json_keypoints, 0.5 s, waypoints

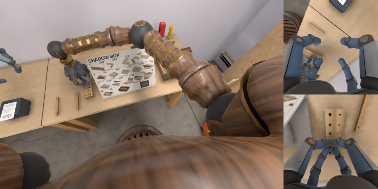R 602 272 79, -1 -1 -100, 65 76 -1, 17, tips 0 -19 179, 18 0 179, 0 18 179, -19 0 179. L 596 561 303, 0 0 -100, 16 99 0, 85, tips 0 53 179, 53 0 179, 1 -52 178, -52 0 178. Base. Camera 96 -10 745, 40 -11 -91, -26 -97 0
{"right": {"points": [602.6, 272.9, 199.2, 589.4, 257.9, 79.4, 613.6, 286.2, 79.0], "thumb": [0.0, -18.7, 179.1], "index": [17.9, 0.2, 179.1], "middle": [0.1, 18.1, 179.1], "ring": [-18.7, 0.1, 179.2]}, "left": {"points": [595.9, 561.1, 423.4, 604.1, 612.8, 303.3, 587.2, 508.9, 303.5], "thumb": [0.0, 52.6, 178.5], "index": [52.7, 0.0, 178.6], "middle": [0.6, -52.2, 178.3], "ring": [-52.4, 0.1, 178.1]}, "base": [0.0, 0.0, 0.000]}

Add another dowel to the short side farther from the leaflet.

{"right": {"points": [601.2, 270.3, 172.1, 588.9, 255.8, 52.2, 613.0, 283.9, 52.0], "thumb": [0.0, -18.9, 179.3], "index": [18.0, 0.2, 179.0], "middle": [0.1, 18.3, 179.4], "ring": [-18.7, 0.1, 179.4]}, "left": {"points": [596.1, 560.6, 423.5, 604.3, 612.5, 303.5, 587.5, 508.6, 303.6], "thumb": [0.0, 52.7, 178.5], "index": [53.1, -0.4, 178.6], "middle": [1.2, -52.3, 178.2], "ring": [-52.2, 0.0, 178.1]}, "base": [0.1, 0.0, 0.000]}
